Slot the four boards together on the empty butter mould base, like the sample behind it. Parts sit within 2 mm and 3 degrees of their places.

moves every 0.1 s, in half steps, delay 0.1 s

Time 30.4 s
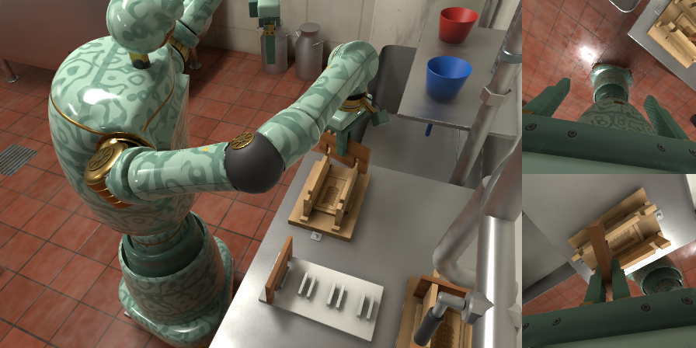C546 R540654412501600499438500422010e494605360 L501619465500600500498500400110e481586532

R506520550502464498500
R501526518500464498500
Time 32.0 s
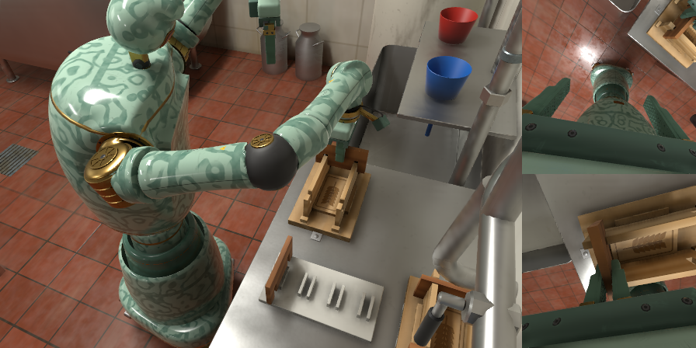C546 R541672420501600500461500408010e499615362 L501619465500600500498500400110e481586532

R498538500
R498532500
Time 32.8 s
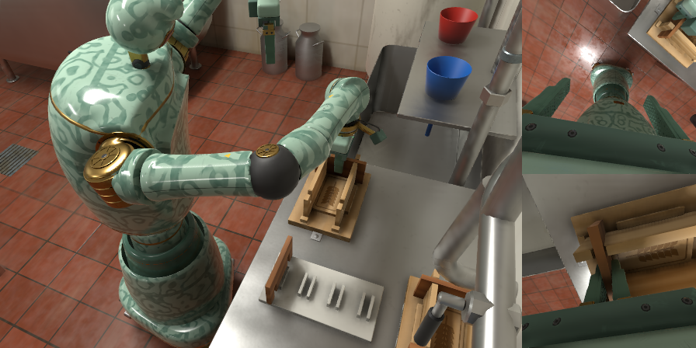C546 R541680420501600500461500408010e499619362 L501619465500600500498500400110e481586532

hold
hold
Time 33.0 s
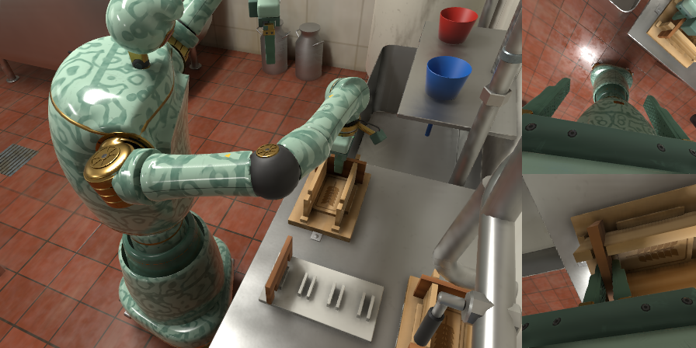C546 R541681420501600499461500408036e499620362 L501619465500600500498500400110e481586532

hold
hold
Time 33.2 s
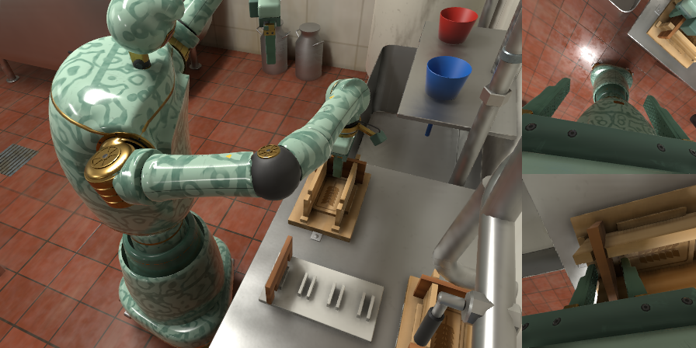C546 R541681420501600499461500408036e499620362 L501619465500600500498500400110e481586532

hold
hold
R498472500
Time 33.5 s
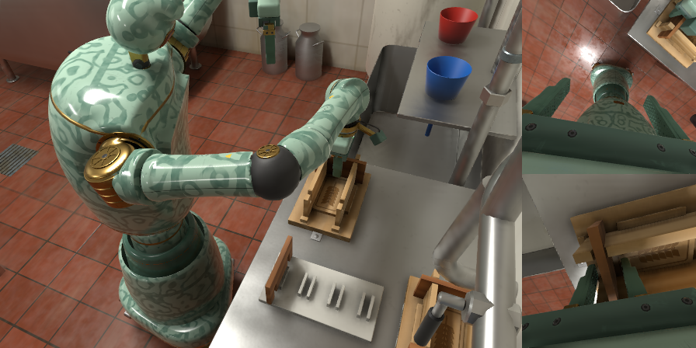C546 R541681420501600500461500408036e499620362 L501619465500600500498500400110e481586532

R498442498500502500500
R496422498500516500500
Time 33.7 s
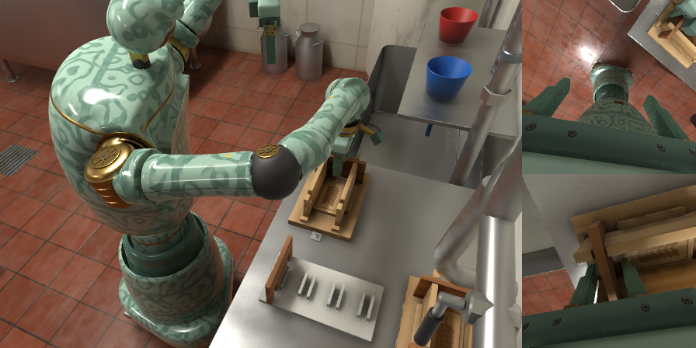C546 R541677420501600500460500408036e499616362 L501619465500600500498500400110e481586532

R494418494500530500500
R485426477500536500500
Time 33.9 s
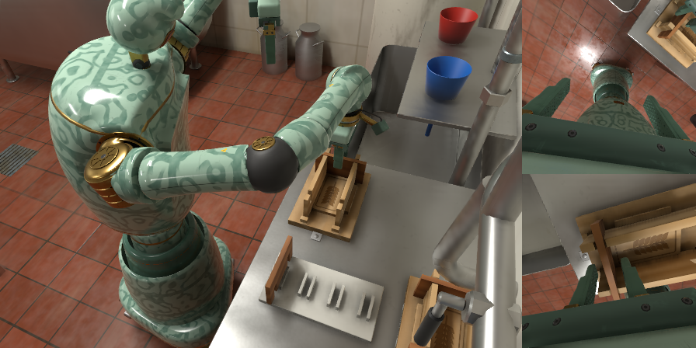C546 R541668420501600500453500412036e497611362 L501619465500600500498500400110e481586532

R474440455500538500500
R465466436500538500500
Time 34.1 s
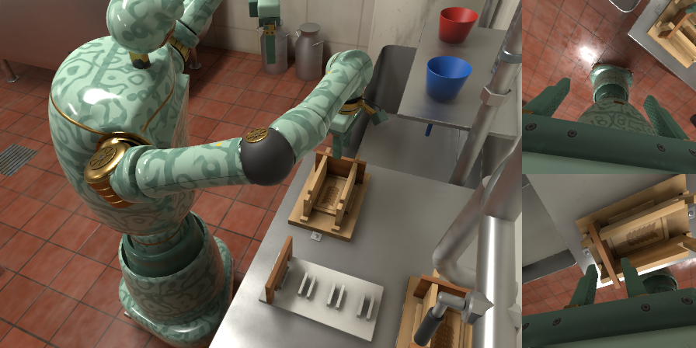C546 R539661417501600500442500419036e495608358 L501619466500600500498500400110e481586532

R459488426500538500500
R454498422500538500500
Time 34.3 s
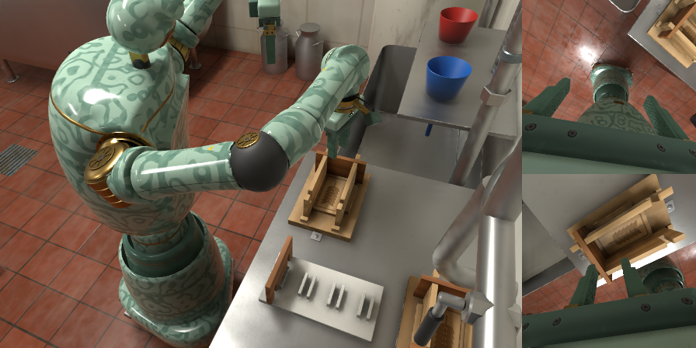C546 R535658410501600500430501428036e491607349 L501619465500600500498500400110e481586532

R455500424500538502500e465512424
R454500422500538502500e461516426
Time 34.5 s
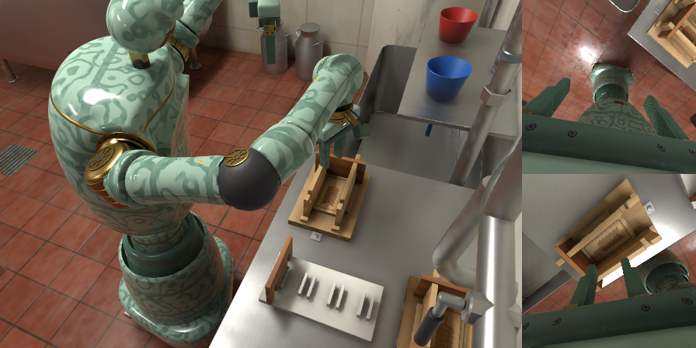C546 R530658401502600500421501439036e487608341 L501619465500600500498500400110e481586532

R454500422500538500500
R454500422498538500500
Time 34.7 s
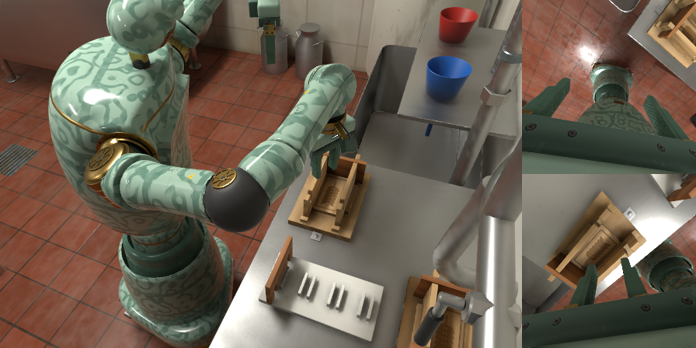C546 R525658393501600500413501451036e482610332 L501619466500600500498500400110e481587532

R457500424498536502500
R454500422500538502500
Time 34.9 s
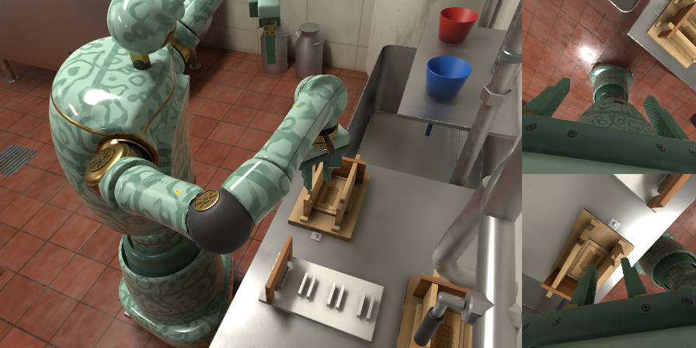C546 R520658385502600499407501464036e476611326 L501619465500600500498500400110e481586532

R454500422500538500500
R456500422498538500500
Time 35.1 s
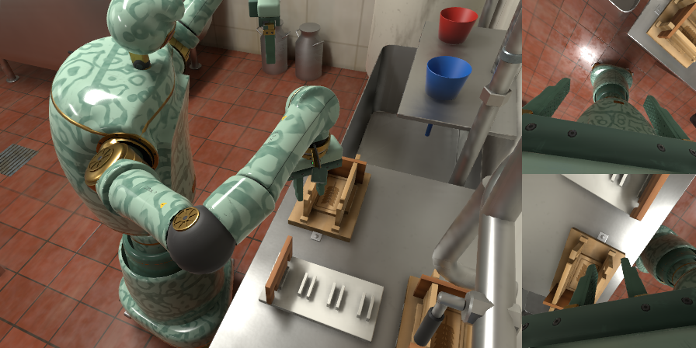C546 R515658377501600500403501477036e469613319 L501619465500600500498500400110e481587532

R454500422498538502500
R455500424500536502500
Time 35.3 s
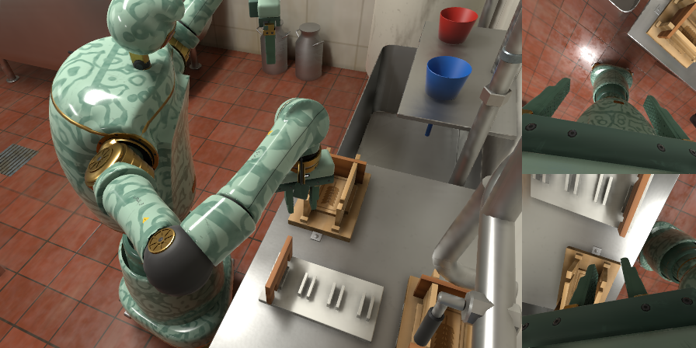C546 R511658368501600499400501492036e462615314 L501619465500600500498500400110e481587532

R457504424500538500500
R461522432498538500500
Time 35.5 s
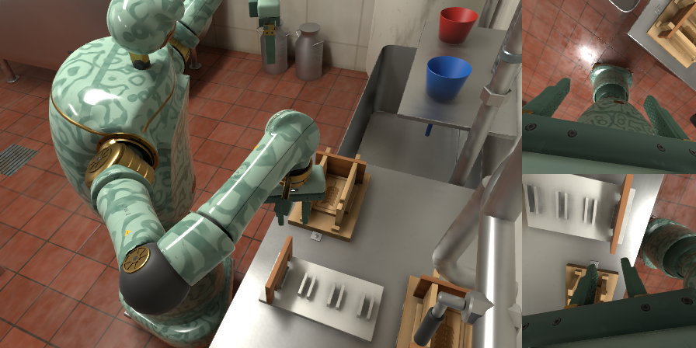C546 R506658360501600500400501505036e454618309 L501619465500600500498500400110e481587532

R467540443498538502500
R480542467498538502500
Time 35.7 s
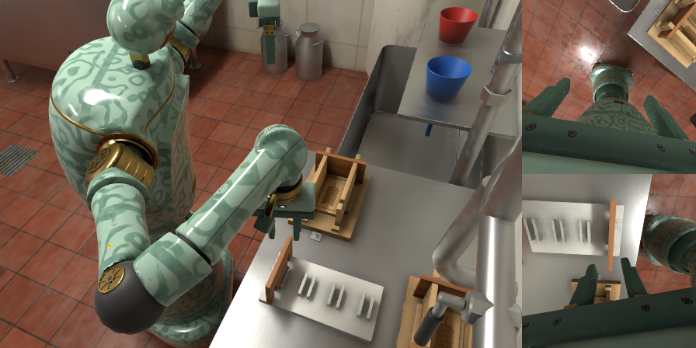C546 R501661353501600499402501520036e448622306 L501619465500600500498500400110e481587532

R493534486500534500500
R500518498500520500500
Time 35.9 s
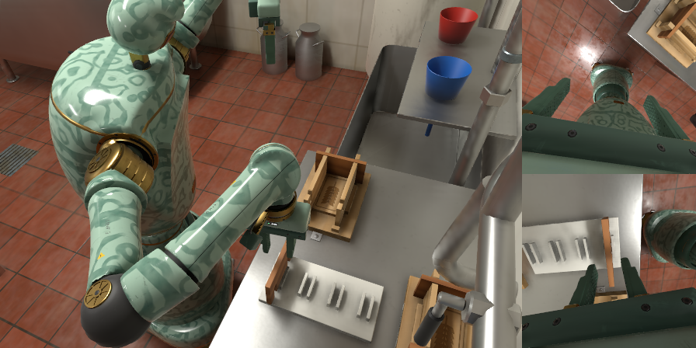C546 R500665351500600499405500530036e446623305 L501619465500600500498500400110e481587532

hold
hold
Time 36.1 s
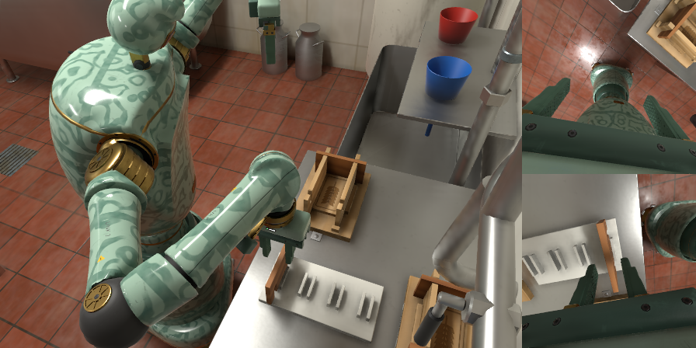C546 R500667350500600499408500539036e446624305 L501619465500600500498500400110e481586532

R498498500500500500500
R498502500
R500520502
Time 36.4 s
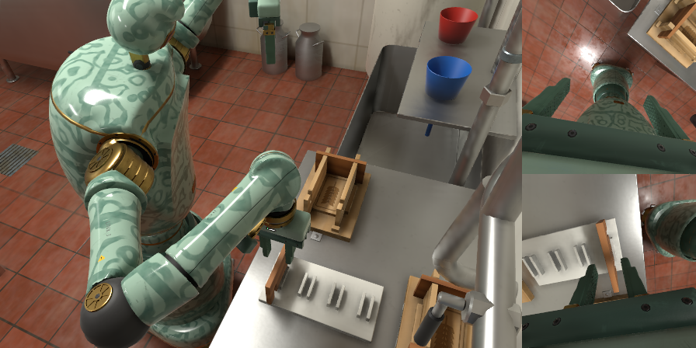C546 R500667350500600499408500539036e446624305 L501619465500600500498500400110e481586532

R502542504
R500556504
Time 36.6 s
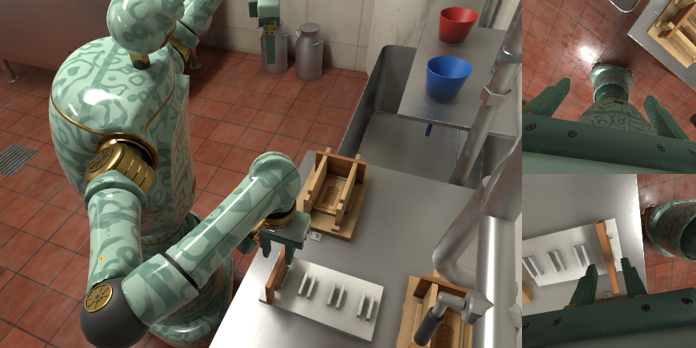C546 R500670351500600499408500539036e446626305 L501619465500600500498500400110e481586532

R500558502
R500544500
